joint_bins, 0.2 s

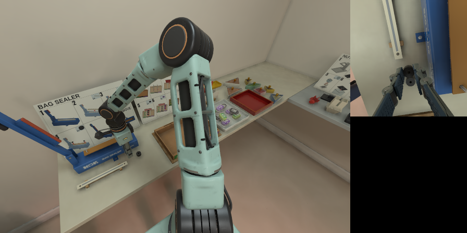R joints 31 39 51 117 -43 45 -51, 455 70 62, 1 1 -100, 99 10 1, 23. Torso joints 350. Base. Camera -10 90 672, 62 -39 -68, -54 -84 0

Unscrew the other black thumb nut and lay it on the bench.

120 136 115 130 119 117 143 0 128 128 128 128
